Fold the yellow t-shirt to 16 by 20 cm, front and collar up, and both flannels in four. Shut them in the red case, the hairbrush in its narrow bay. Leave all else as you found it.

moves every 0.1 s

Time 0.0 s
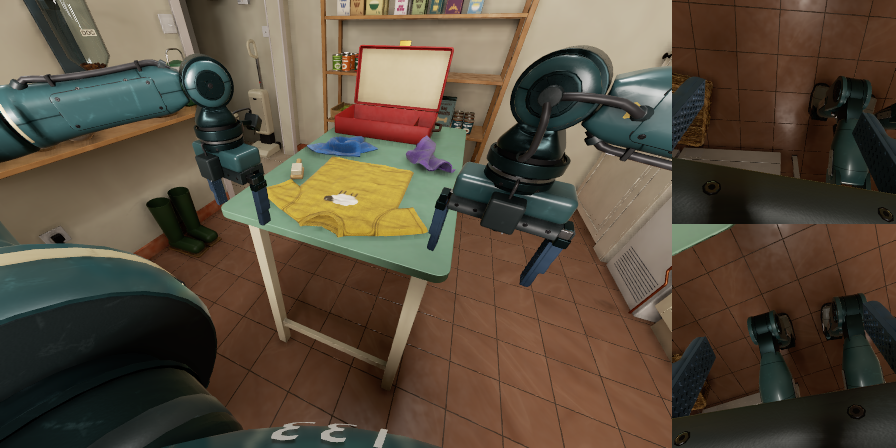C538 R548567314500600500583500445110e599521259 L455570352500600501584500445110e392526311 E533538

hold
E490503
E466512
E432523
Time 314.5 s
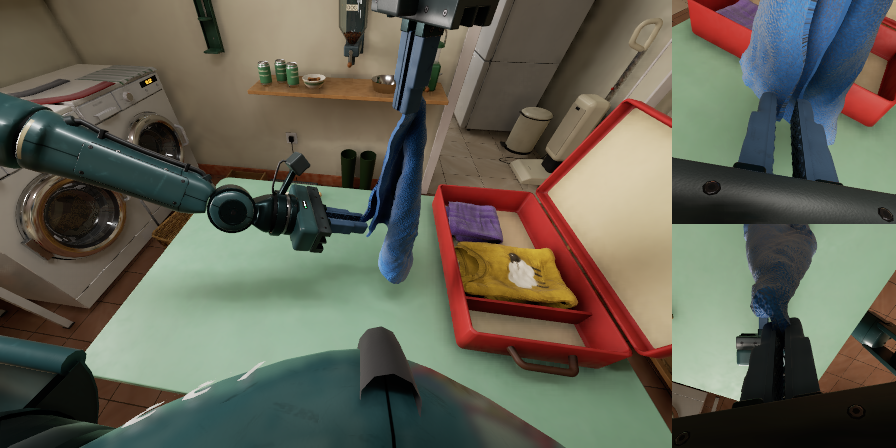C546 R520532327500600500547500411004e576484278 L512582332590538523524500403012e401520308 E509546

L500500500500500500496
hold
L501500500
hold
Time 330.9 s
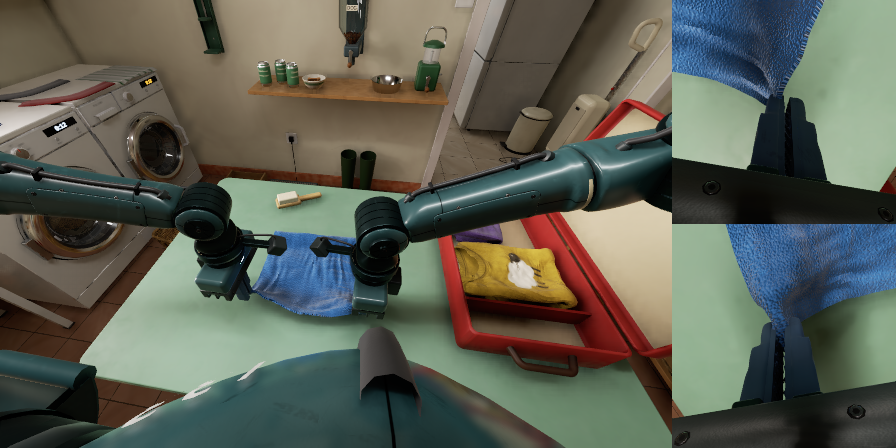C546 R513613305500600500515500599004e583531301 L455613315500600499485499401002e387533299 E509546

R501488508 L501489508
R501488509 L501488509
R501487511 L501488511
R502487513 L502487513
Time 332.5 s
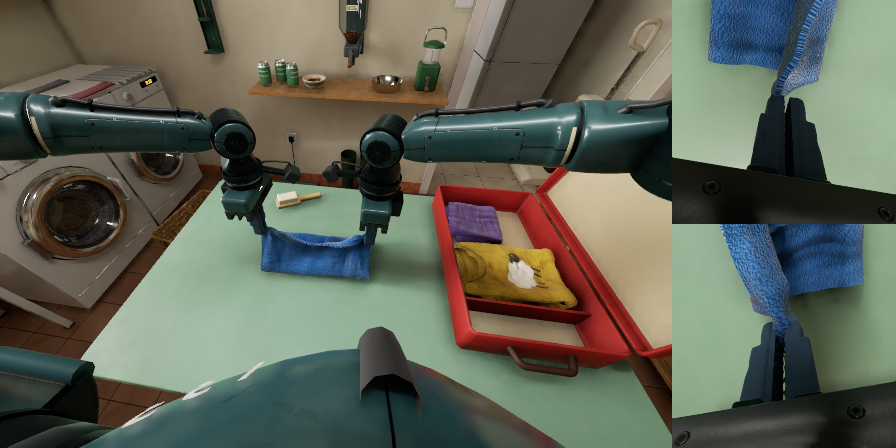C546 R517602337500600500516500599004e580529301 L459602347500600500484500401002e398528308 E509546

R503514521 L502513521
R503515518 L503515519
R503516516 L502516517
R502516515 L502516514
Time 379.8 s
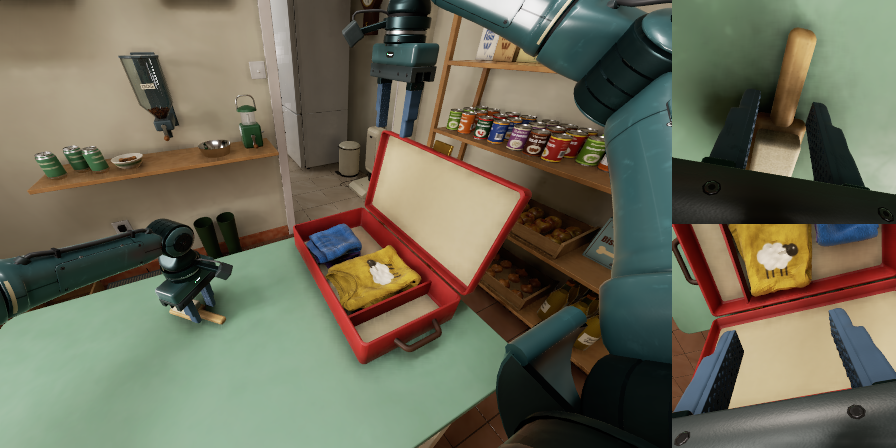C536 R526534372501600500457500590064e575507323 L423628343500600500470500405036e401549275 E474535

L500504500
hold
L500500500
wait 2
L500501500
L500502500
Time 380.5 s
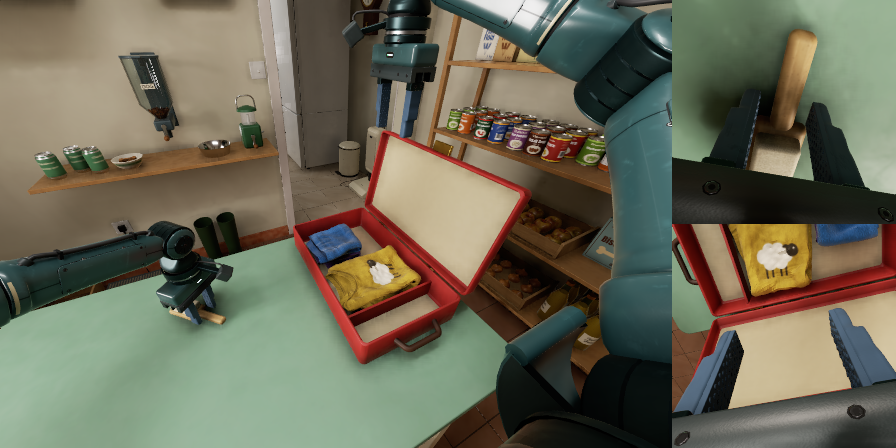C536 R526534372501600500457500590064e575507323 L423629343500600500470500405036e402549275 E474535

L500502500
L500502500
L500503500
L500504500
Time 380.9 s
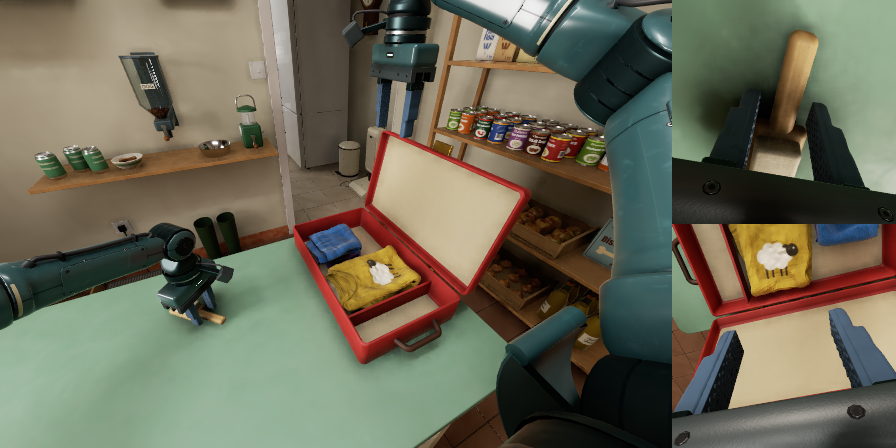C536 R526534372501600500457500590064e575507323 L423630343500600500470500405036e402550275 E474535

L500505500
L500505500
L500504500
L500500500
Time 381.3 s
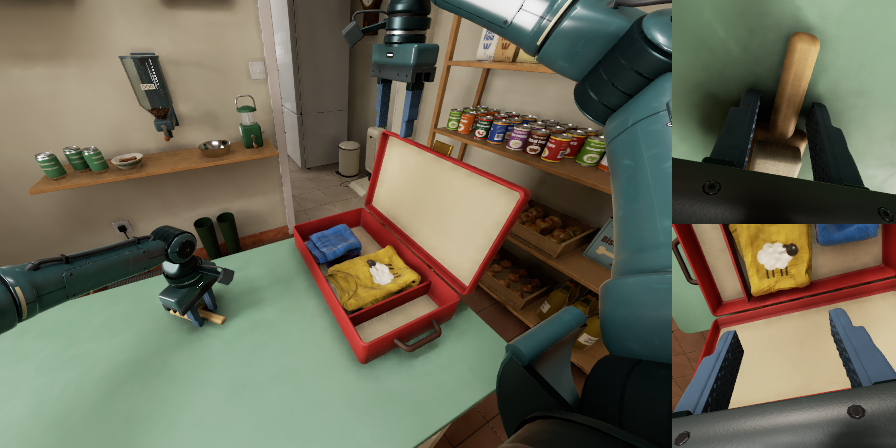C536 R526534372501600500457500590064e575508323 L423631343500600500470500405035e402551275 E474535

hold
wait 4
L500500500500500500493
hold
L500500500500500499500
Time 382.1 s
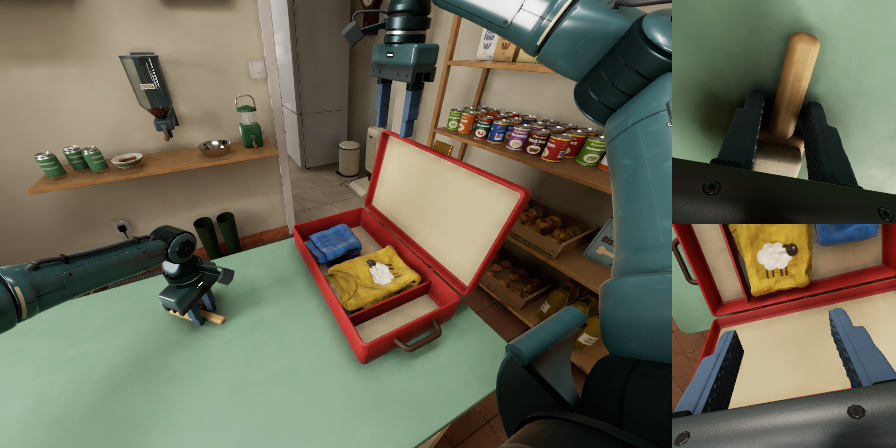C536 R526534372501600500457500590064e575507323 L423631343500600500470500405028e402551275 E474535

hold
hold
L500500500500500500493
hold
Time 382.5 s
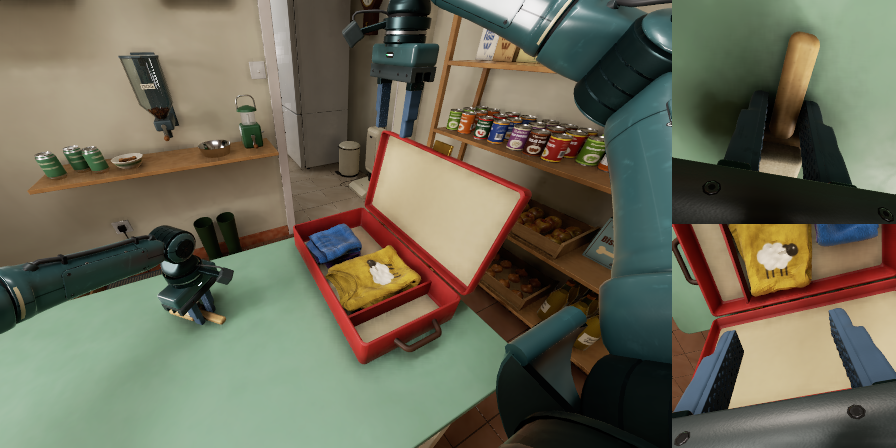C536 R526534372501600500457500590064e575507323 L423631343500600500470500405022e402551275 E474535

L500500500500500500493
hold
L500500500500500500491
hold
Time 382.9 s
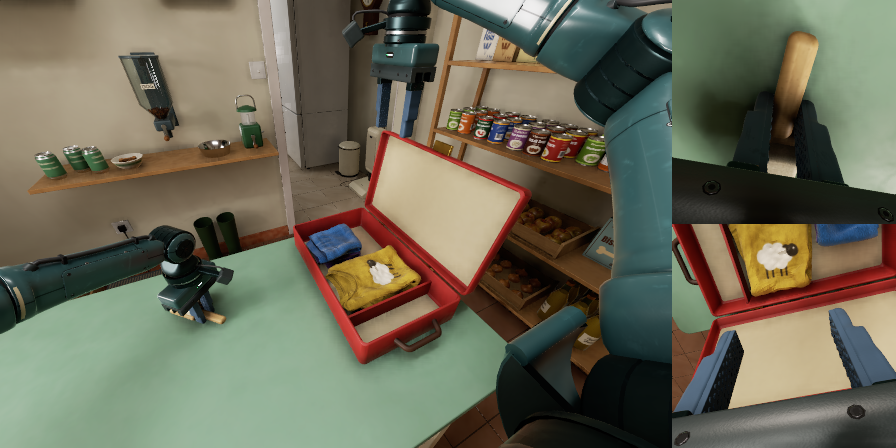C536 R526534372501600500457500590064e575507323 L423631343500600500470500405017e402551275 E474535

L500500500500500500492
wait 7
L500498500
L500496500
L500493500500499500500
L500491500
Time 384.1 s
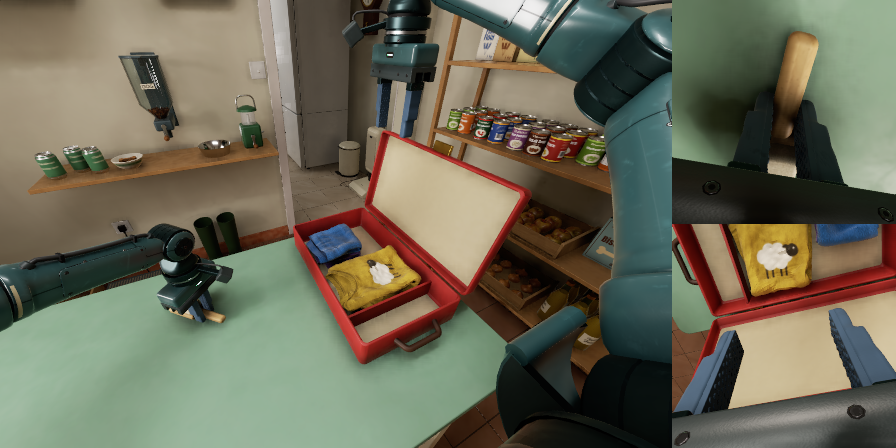C536 R526534372501600500457500590064e575507323 L423629343500600500471500404017e401550275 E474535

L501490500500497501500
L503490499500495501500
L504490498500495500500
L505491498500496500500
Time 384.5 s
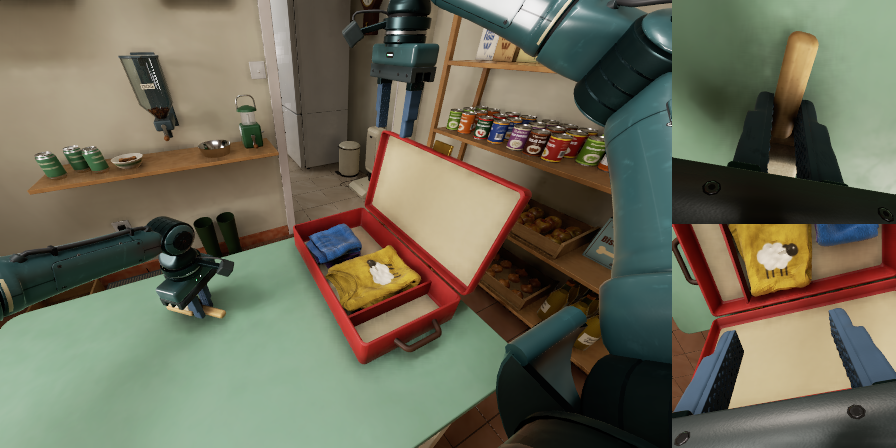C536 R526534372501600500457500590064e575507323 L424626342500600500475500403017e401548275 E474535

L505493498500496500500
L504495499500497500500
hold
L501499500
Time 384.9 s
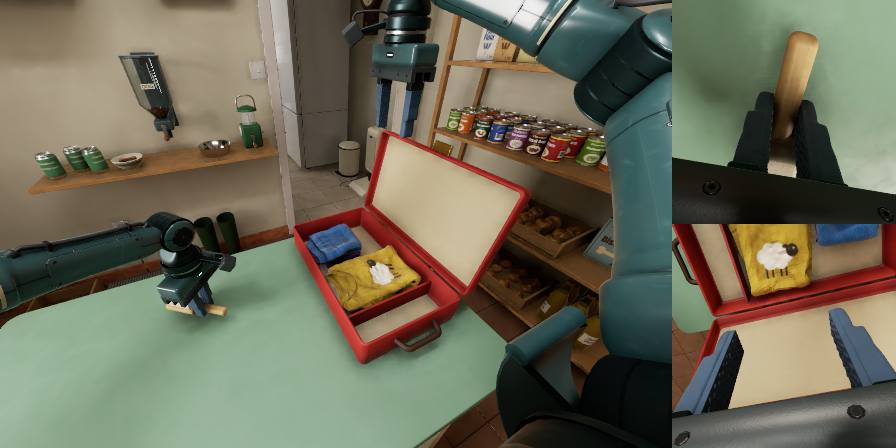C536 R526534372501600500457500590064e575507323 L426623342500600500480500402017e400546275 E474535

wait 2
L500500500
B499496498
B498489495
B497482492
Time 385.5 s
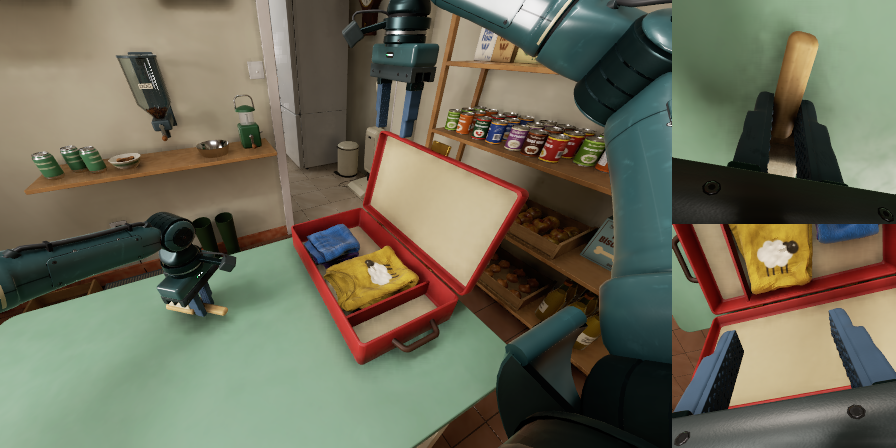C536 R526534372501600500457500590064e576507323 L426623342500600500480500402017e401546275 E474535

B496475489
B496470486
B495467485
B495467485
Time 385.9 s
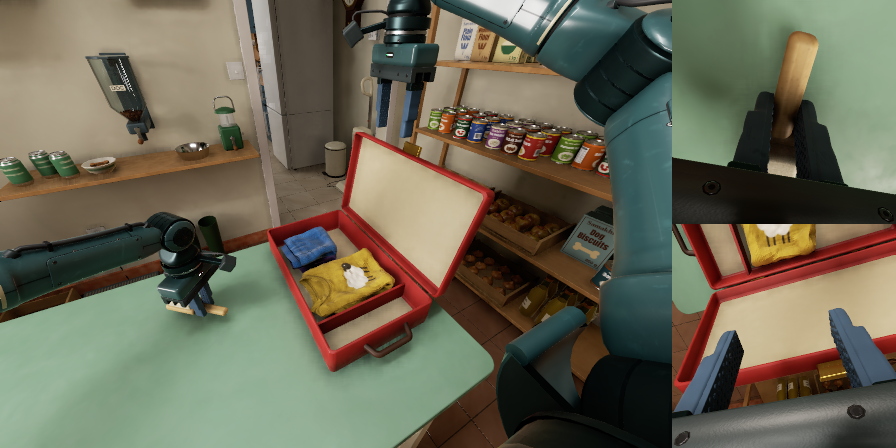C536 R526534372501600500457500590064e575507323 L426623342500600500480500402017e400546274 E474535

B495468486
B495471487
B496476489
B497482491
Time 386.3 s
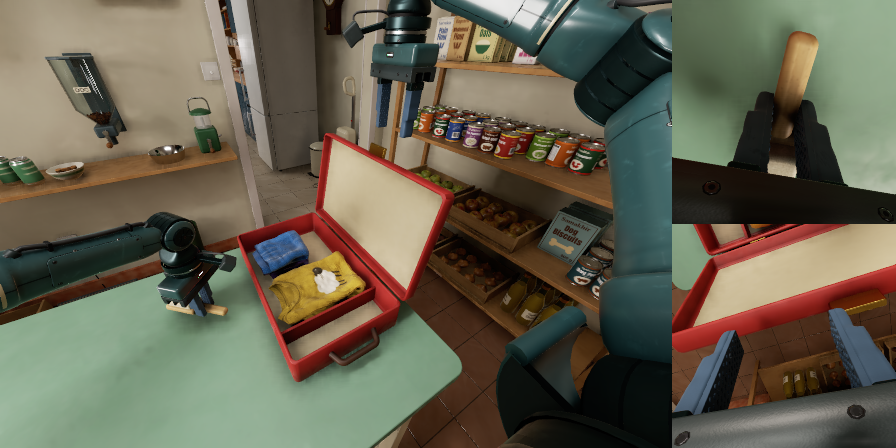C536 R526534372500600500457500590064e575507323 L426623342500600500480500402017e400546274 E474535

B498490495
hold
hold
hold
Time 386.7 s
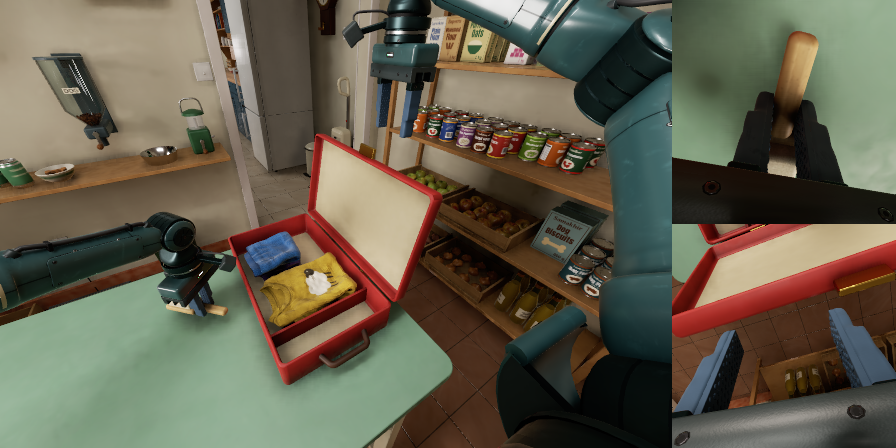C536 R526534372500600500457500590064e575507323 L426623342500600500480500402017e401546275 E474535

hold
hold
hold
hold
L502496498500499500500
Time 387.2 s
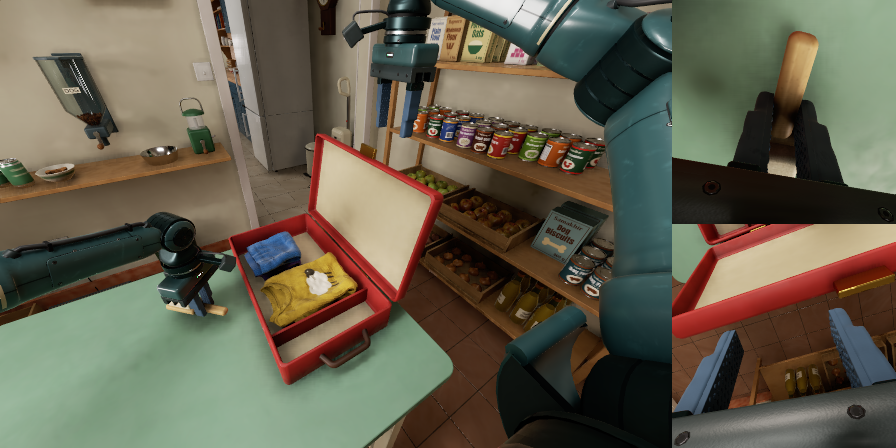C536 R526534372501600500457500590064e575507323 L426623342500600500480500402017e400546275 E474535

L503492497500497500500
L503489496500496500500
L504489496500496500500
L505489496500496500500
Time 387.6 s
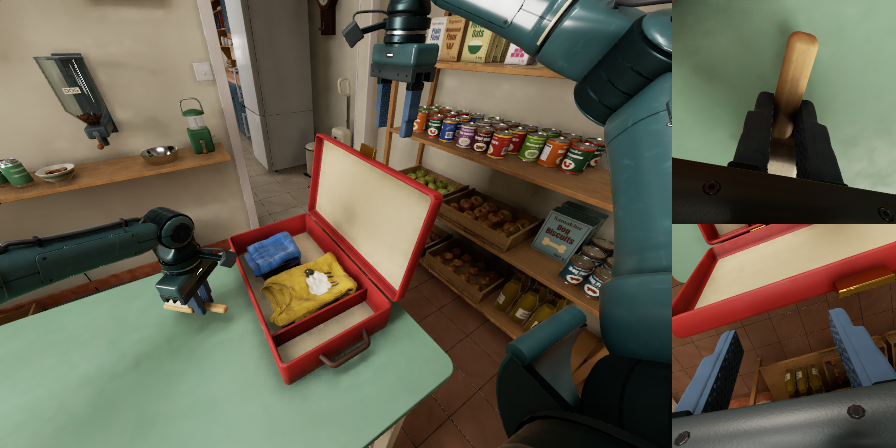C536 R526534372501600500457500590064e575507323 L427619340500600500484500401017e399544274 E474535

L506489496500496500500
L507488495500496500500
L508488494500495500500
L509488494500495500500
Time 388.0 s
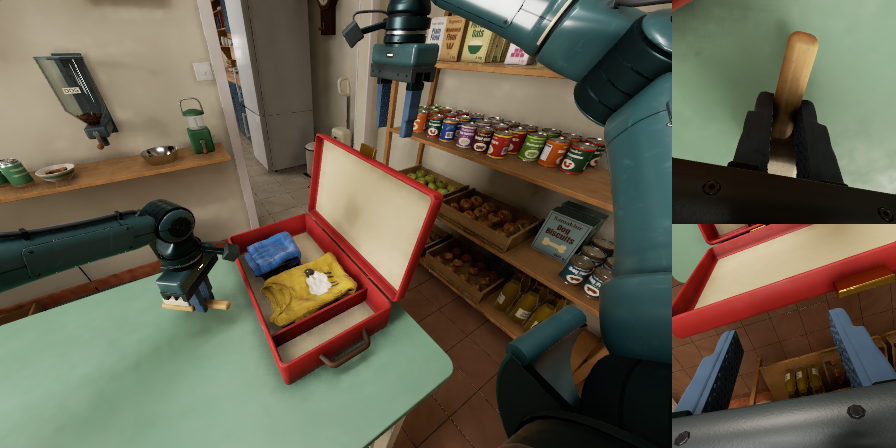C536 R526534372501600500457500590064e575507323 L430614338500600500491500400017e398541273 E474535

L510489494499494500500
L511490493499494500500
L514491492500494500500
L516491492500494500500e502489500
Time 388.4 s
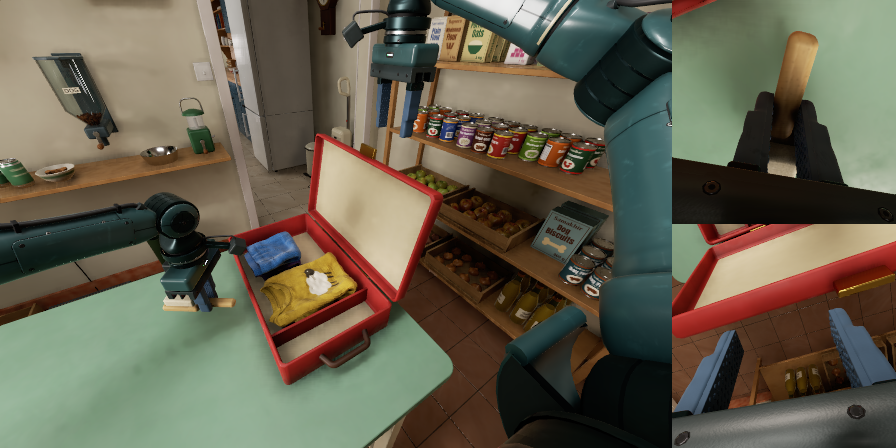C536 R526534372501600500457500590064e575507323 L435610335500600500499500400017e398538272 E474535

L519491492500493500500
L522492492500493500500
L525492491500493500500
L527493491500492499500
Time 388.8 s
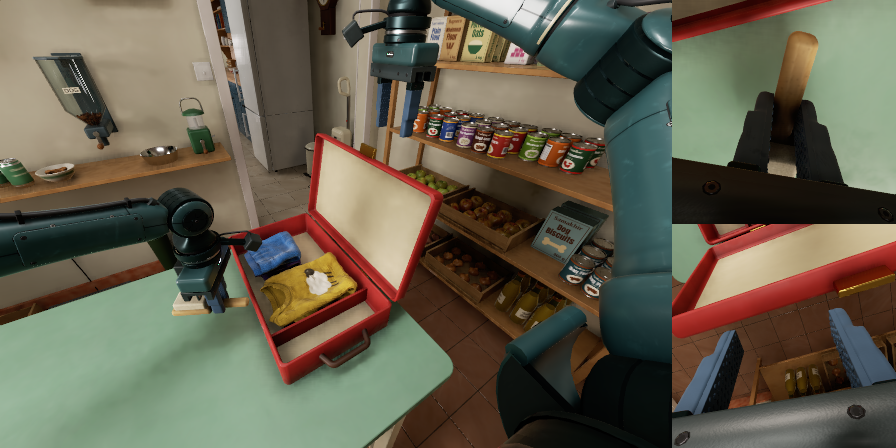C536 R526534372501600500457500590064e575507323 L444606332500600500510500400017e400534274 E474535

L528494492500492499500
L529495493500492500500
L529496494500492500500
L529498494500492500500
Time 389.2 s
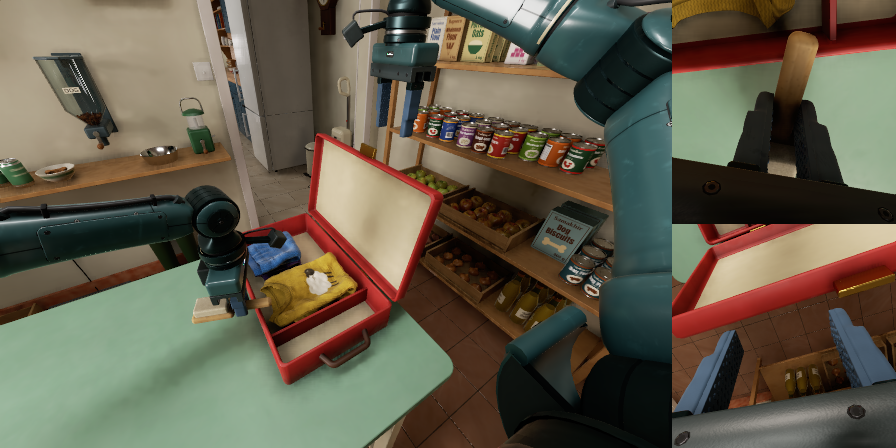C536 R526534372501600500457500590064e575507323 L456604328500600500522500402017e405533276 E474535

L528500495500493500500e517495509
L528500495500493500500
L528500496500493500500
L528500497500493500500
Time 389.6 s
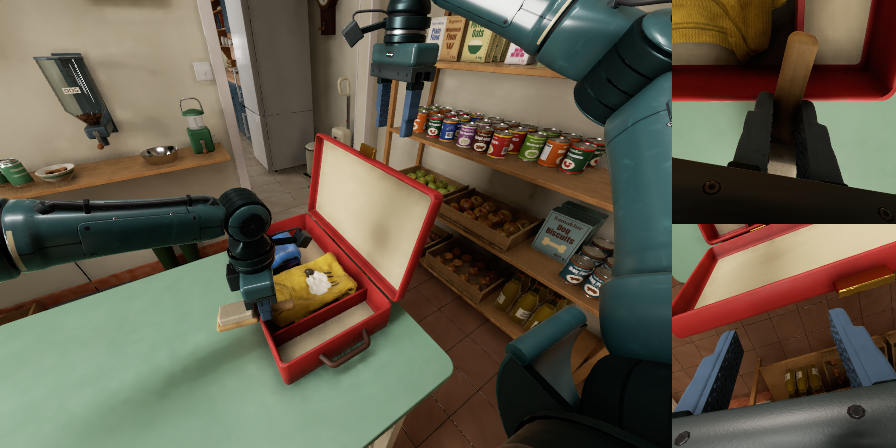C536 R526534372501600500457500590064e575507323 L468604326500600500532500405017e412531280 E474535

L527500498500493500500
L526500499501494500500
L524500500501494500500
L523500501500494500500
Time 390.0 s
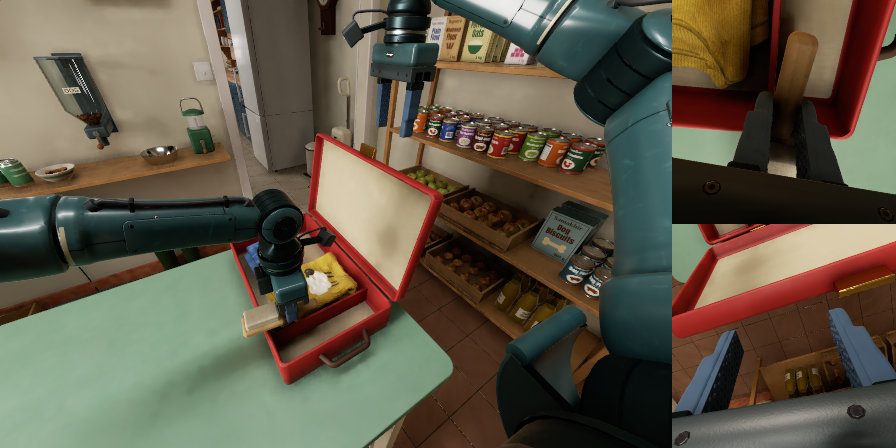C536 R526534372501600500457500590064e575507323 L480604326500600500541500409017e420532283 E474535

L521500502500495500500
L519501502500497500500e517500505
L517502503500497500500e516500504
L516502503e516501504
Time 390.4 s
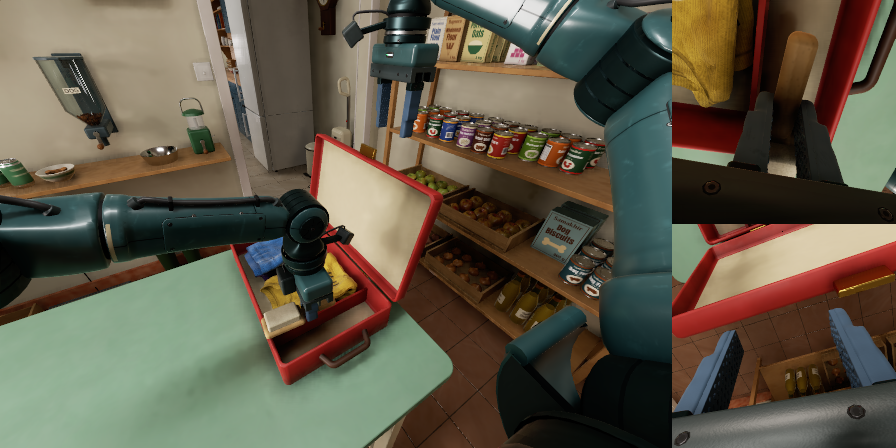C536 R526534372501600500457500590064e575507323 L488604326500600500546500411017e427533286 E474535

L515503503500498500500
L514503503501498500500
L512503503
L511502504500499499500
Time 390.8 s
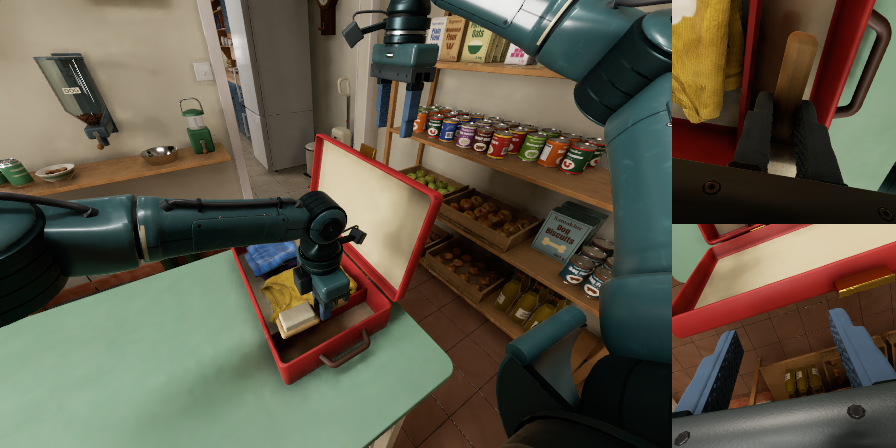C536 R526534372501600500457500590064e575507323 L493605327500600500549500413017e433534287 E474535

L511502504500498499500
L510503504
L509503503
L505501502500499501500
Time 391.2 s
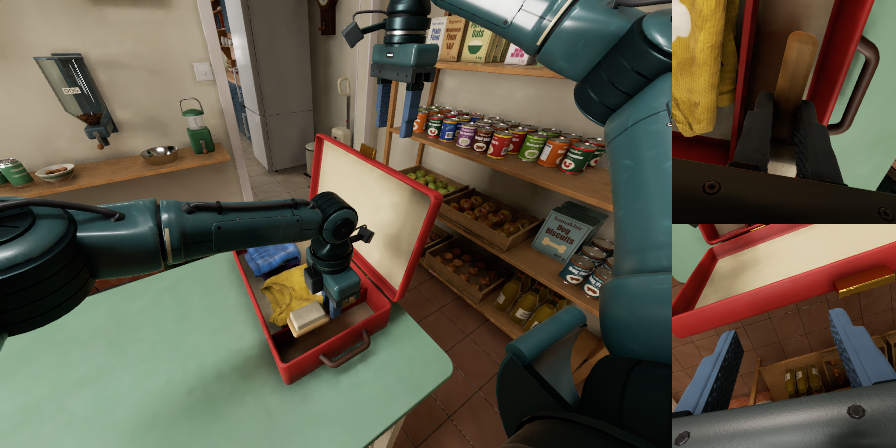C536 R526534372501600500457500590064e575507323 L498607329501600500550500414017e437536288 E474535

L502500500
hold
hold
hold
hold
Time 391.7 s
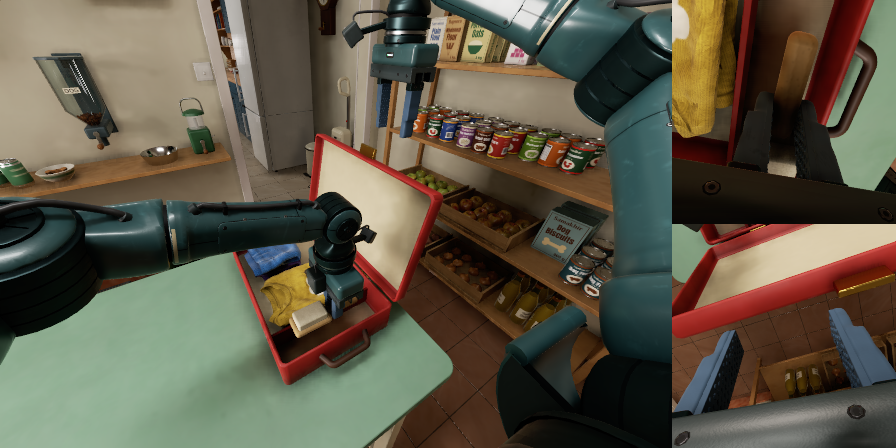C536 R526534372501600500457500590064e575507323 L499607329500600500551500414017e438536288 E474535

L500503501
L500506502
L500510503
L500512503
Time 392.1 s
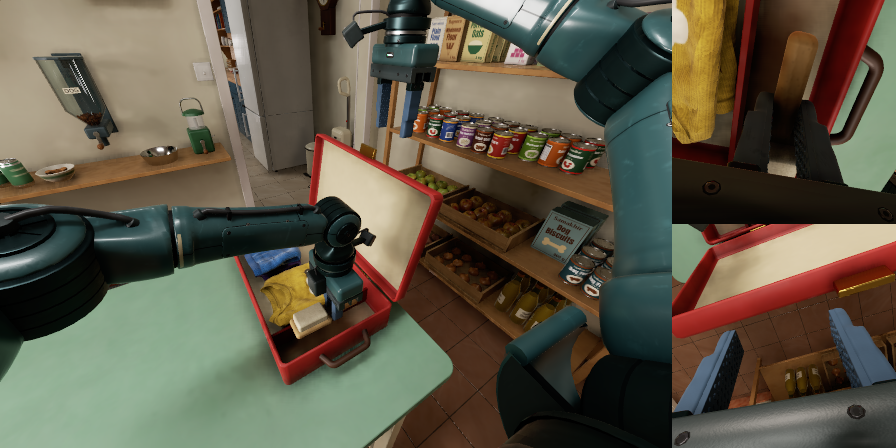C536 R526534372501600500457500590064e575507323 L499610330500600500551500414017e439538288 E474535

L500514501
L500516500e502505500
L500518500500501499500
L500519500
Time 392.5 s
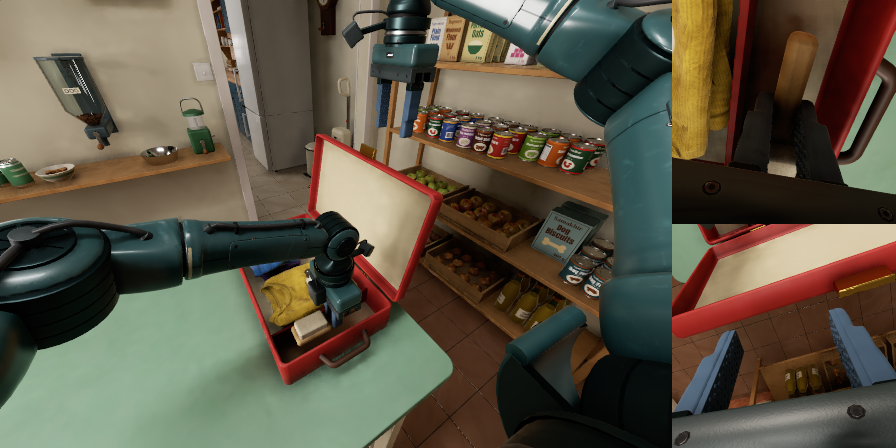C536 R526534372501600500457500590064e575507323 L499616330500600500551500414017e440541288 E474535

L500519500500500500500
L500518500
L500516500
L500513500
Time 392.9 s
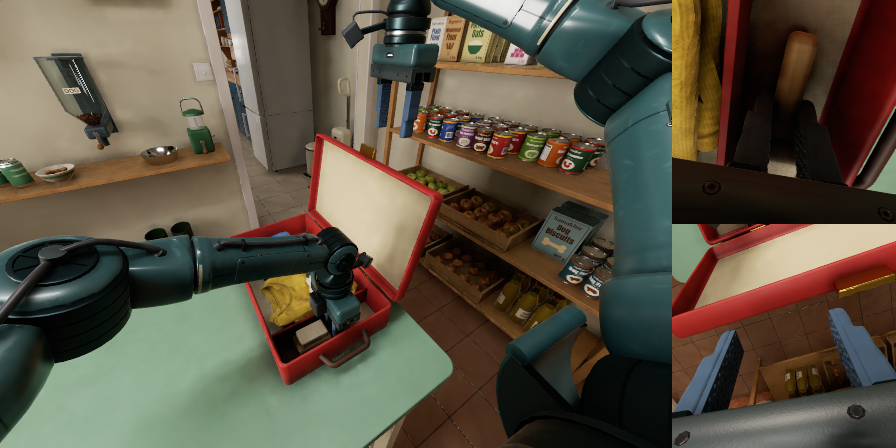C536 R526534372501600500457500590064e575508323 L499624330500600500551500414017e441546288 E474535

L500510500
L500508500
hold
hold
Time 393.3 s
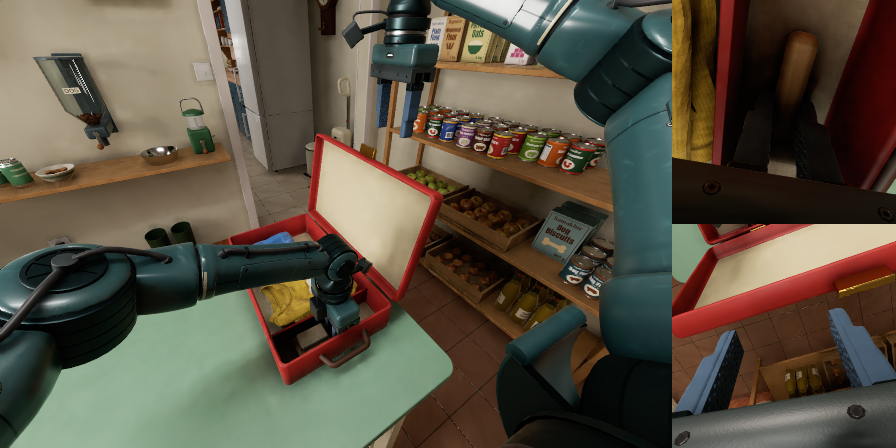C536 R526534372501600500457500590064e575508323 L498627330500600500551500414017e441548288 E474535

L500500500
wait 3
L500501500
L500502500
L500502500
L500502500
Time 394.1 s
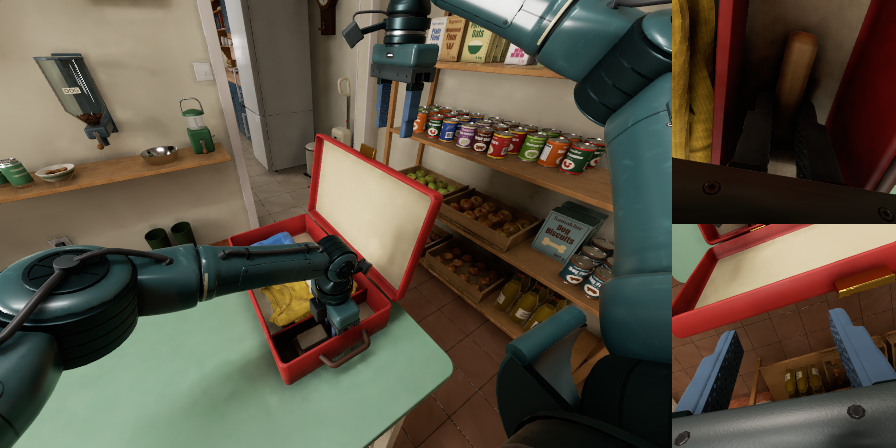C536 R526534372501600500457500590064e575508323 L498628330500600500551500414017e441548288 E474535

L500503499
L501503499
L500504500
L500504500
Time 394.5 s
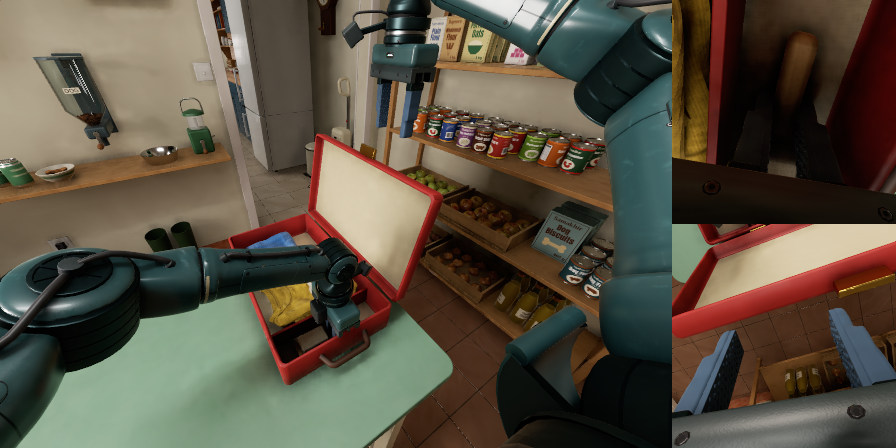C536 R526534372501600500457500590064e575508323 L499629330500600500551500414017e442549288 E474535

L500500500
hold
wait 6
L500500500500500500510
hold
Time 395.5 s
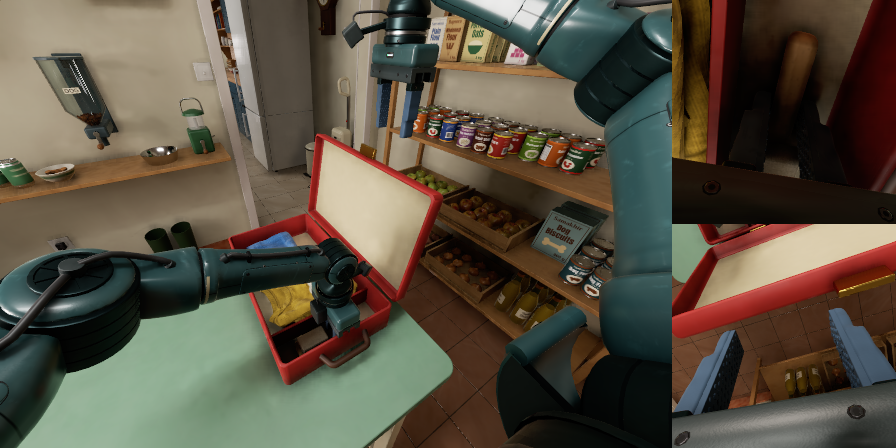C536 R526534372501600500457500590064e575508323 L499629330500600500551500414025e442549288 E474535

L500500500500500500508
hold
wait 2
L500493500
L500486500
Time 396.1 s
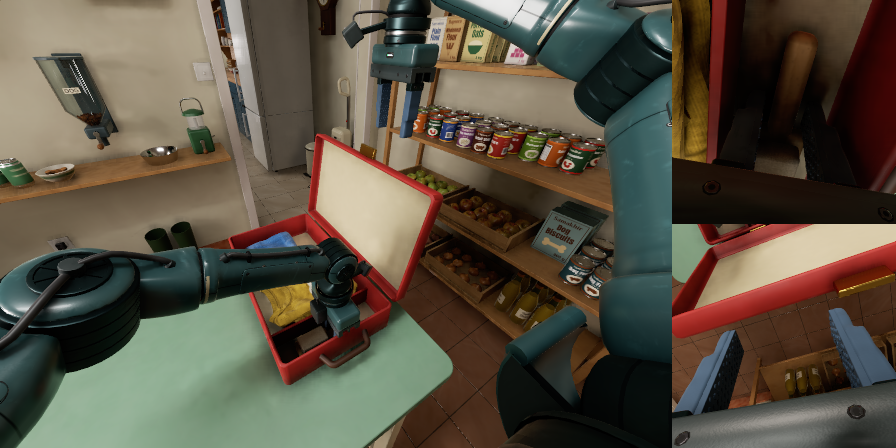C536 R526534372501600500457500590064e575507323 L499628330500600500551500414028e441549288 E474535

L499482500
L499481500
L500480500
L500478500
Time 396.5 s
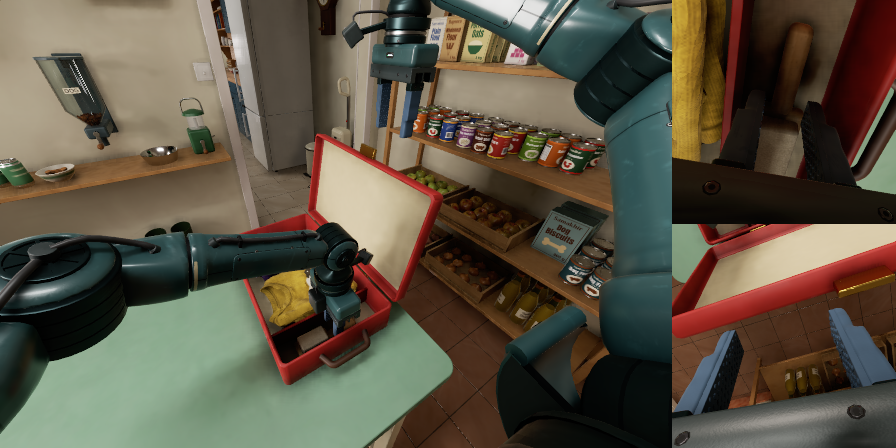C536 R526534372501600500457500590064e575508323 L498621330500600500551500414028e440544288 E474535

L499475499
L498472499500500500503e496480499
L497472498e494480498
L494473498500500500505
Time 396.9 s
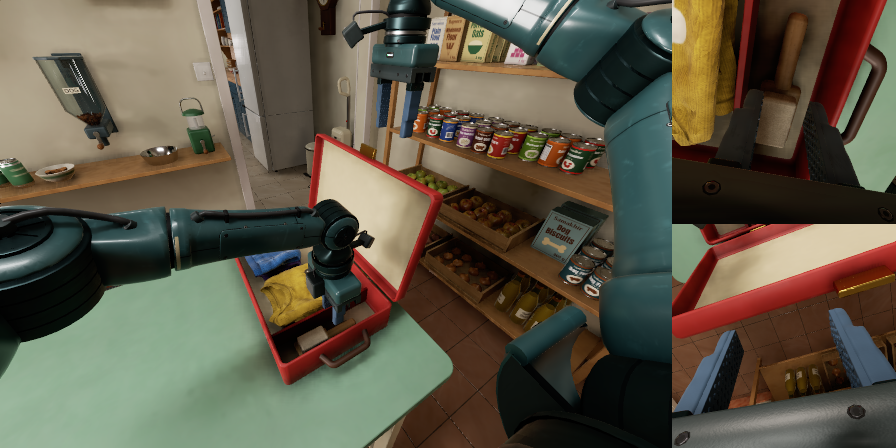C536 R526534372501600500457500590064e575508323 L498609330500600500550500414031e438537288 E474535

L486475494
L477476490500499500506
L468480486
L462484484499500500505
